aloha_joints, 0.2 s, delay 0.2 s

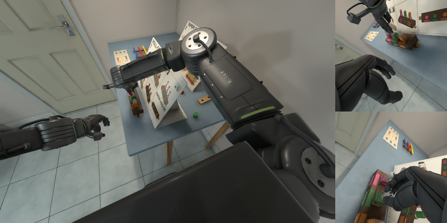R joints 99 9 -118 80 64 -66 98, 611 -11 88, 0 0 -100, 96 -26 0, 7, tips 13 29 104, 20 47 103, 5 50 103, -9 36 47, -18 35 42. L joints 108 55 -125 137 43 -56 80, 422 142 99, 0 0 -100, -94 33 0, 36, tips 13 -15 104, 20 -63 105, 6 -63 105, -8 -34 55, -18 -32 50. Torso joints 719. Base. Camera 119 -27 539, 53 -22 -82, -38 -92 0
[1.881, 0.961, -2.175, 2.398, 0.744, -0.982, 1.395, 0.44, 0.013, -0.015, 0.104, 0.020, -0.063, 0.105, 0.006, -0.063, 0.105, -0.008, -0.034, 0.055, -0.018, -0.032, 0.050, 1.734, 0.155, -2.058, 1.395, 1.115, -1.146, 1.716, 0.09, 0.013, 0.029, 0.104, 0.020, 0.047, 0.103, 0.005, 0.050, 0.103, -0.009, 0.036, 0.047, -0.018, 0.035, 0.042, 0.719, 0.000, 0.000, 0.000]

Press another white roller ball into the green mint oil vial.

[1.883, 0.961, -2.175, 2.397, 0.747, -0.982, 1.393, 0.44, 0.013, -0.015, 0.104, 0.020, -0.064, 0.105, 0.006, -0.063, 0.105, -0.008, -0.034, 0.055, -0.017, -0.032, 0.050, 1.734, 0.157, -2.056, 1.396, 1.119, -1.147, 1.713, 0.08, 0.013, 0.028, 0.104, 0.020, 0.047, 0.103, 0.004, 0.050, 0.103, -0.009, 0.036, 0.047, -0.018, 0.035, 0.042, 0.719, 0.000, 0.000, 0.000]
